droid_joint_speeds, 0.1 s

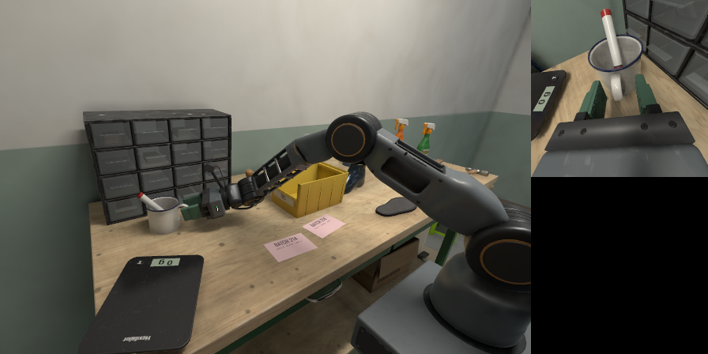R joints -21 57 77 113 49 43, 645 360 957, 38 89 -25, 92 -40 0, 47. Torso joints 512. Camera 21 543 1317, 75 -55 -38, -57 -82 5

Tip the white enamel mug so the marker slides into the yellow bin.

[-0.01, 0.09, -0.09, 0.01, -0.01, 0.00, 0.50, 0.000]
